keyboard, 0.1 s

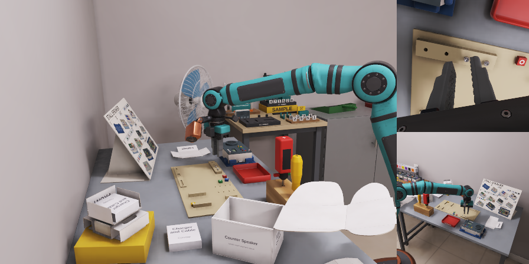R 61 439 1312, 0 100 0, 60 0 -80, 20. Camera 515, -1 26 97, 100 4 0

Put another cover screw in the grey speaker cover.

> f1
